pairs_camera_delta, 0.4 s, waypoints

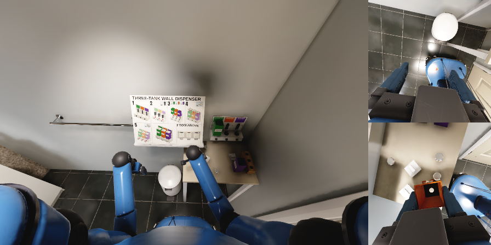R 115 261 790, 31 50 81, 41 70 -58, 57. L -289 305 750, 1 60 80, 100 2 -2, 94. Base. Camera 926, 0 -68 -74

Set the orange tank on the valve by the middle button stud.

R: position x=+114 y=-103 z=-19 rotation rx=+1.2 ry=-17.2 rz=-21.7 grip=-7 | L: position x=+0 y=+0 z=+0
